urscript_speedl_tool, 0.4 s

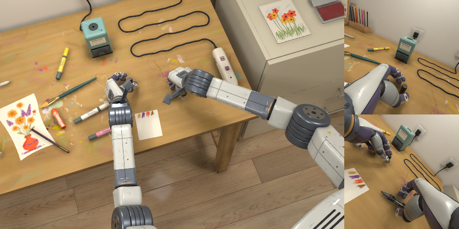R -22 1163 635, 0 100 0, -53 0 85, 30, tips 15 25 124, 23 70 126, 6 69 125, -10 40 66, -22 39 59. L -196 1154 678, 43 61 67, 84 0 -54, 30, tips 15 -24 124, 23 -70 126, 7 -69 125, -10 -40 66, -21 -39 59. Camera 1943, -3 90 43, 100 4 0

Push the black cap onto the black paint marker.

speedl(in_tool([0.000, 0.000, 0.013, 0.00, -0.01, 0.00]), a=5) # right
rq_move(175) # right
set_thumb([0.000, 0.000, 0.000]) # right
set_index([0.000, 0.000, 0.000]) # right
set_middle([0.000, 0.000, 0.000]) # right
set_ring([0.000, 0.000, 0.000]) # right
set_little([0.000, 0.000, 0.000]) # right
speedl(in_tool([-0.002, 0.002, 0.004, 0.00, 0.00, 0.00]), a=5) # left
rq_move(174) # left
set_thumb([0.000, 0.000, 0.000]) # left
set_index([0.000, 0.000, 0.000]) # left
set_middle([0.000, 0.000, 0.000]) # left
set_ring([0.000, 0.000, 0.000]) # left
set_little([0.000, 0.000, 0.000]) # left
